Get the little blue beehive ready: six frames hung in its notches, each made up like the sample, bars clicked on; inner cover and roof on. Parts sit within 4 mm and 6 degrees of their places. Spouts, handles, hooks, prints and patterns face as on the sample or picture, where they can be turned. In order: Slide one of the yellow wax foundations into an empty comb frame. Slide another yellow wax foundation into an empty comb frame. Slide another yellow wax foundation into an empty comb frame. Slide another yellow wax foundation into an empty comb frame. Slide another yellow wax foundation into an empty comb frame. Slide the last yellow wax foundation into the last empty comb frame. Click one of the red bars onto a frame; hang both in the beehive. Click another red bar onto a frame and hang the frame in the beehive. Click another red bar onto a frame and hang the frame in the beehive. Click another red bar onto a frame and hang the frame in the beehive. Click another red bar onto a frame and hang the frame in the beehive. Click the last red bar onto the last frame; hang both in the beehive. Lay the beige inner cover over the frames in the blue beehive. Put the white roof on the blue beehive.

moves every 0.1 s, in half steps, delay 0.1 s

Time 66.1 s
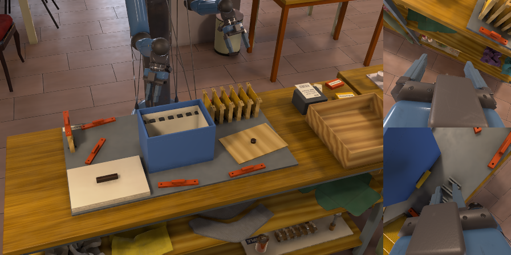C540 R462768607482587454410504543027e447748703 L570767717534577445415500447094e510745814

R394514492506536498500
R396516492504536498500
R396516492504534498500
R396514490504534500500
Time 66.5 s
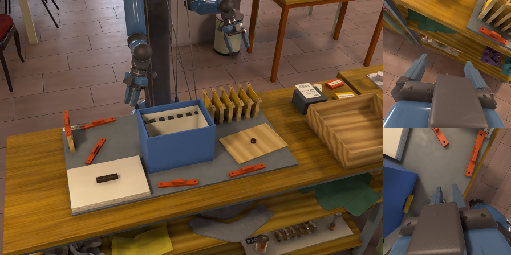C540 R438772605472589463425504566027e442748701 L570767717534577445415500447094e510745814

R394514492506536500500
R396514494506536498500
R398518492504534498500
R406522492504530498500
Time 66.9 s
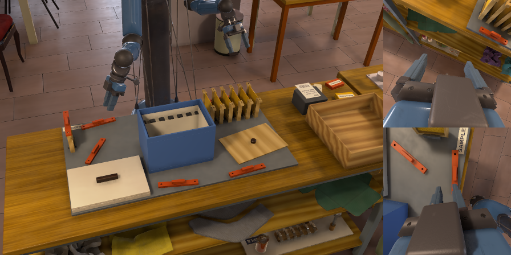C540 R415775604465591476445501584027e437746695 L570767717534577445415500447094e510745814

R438532497502520500500
R474538499500510500500
R494526502
hold
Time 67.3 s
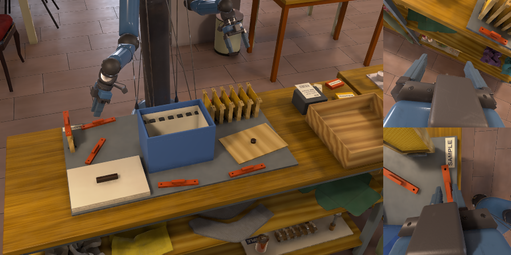C540 R403782603464591482457500590027e433744691 L570767717534577445415500447094e510745814

hold
hold
hold
R502520498502500500500
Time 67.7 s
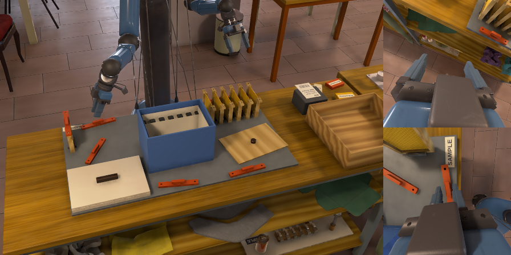C540 R403783603463591482457501590027e433744691 L570767717534577445415500447094e510745814

R504540498
R502544500
R500540502500500500473
R500524502
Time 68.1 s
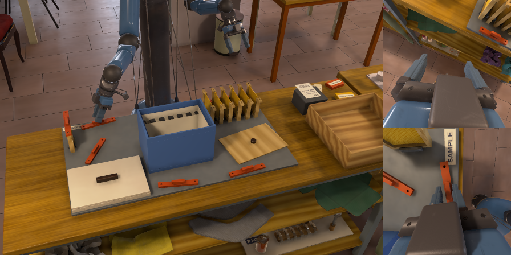C540 R404791603463591483457500590027e433744692 L570767717534577445415500447094e510745814

R500508500
hold
hold
hold
